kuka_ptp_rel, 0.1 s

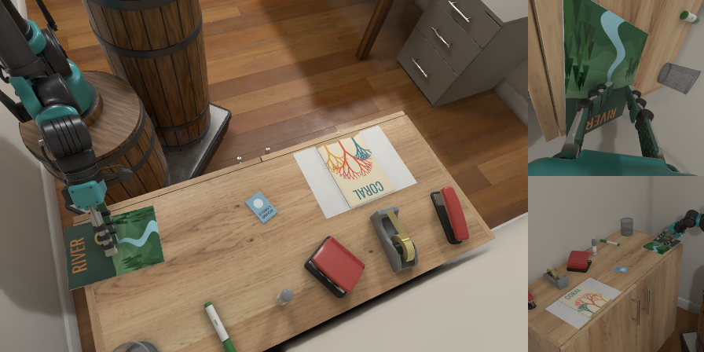R joints -56 8 151 -13 50 110, 533 363 25, 50 44 -74, 56 49 67, 38. Camera 604 706 782, -44 -10 -89, -37 92 9

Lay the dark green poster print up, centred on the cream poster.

PTP_REL {A1 -0.40, A2 -1.56, A3 0.30, A4 -0.33, A5 0.09, A6 0.51}
GRIP(37.6)
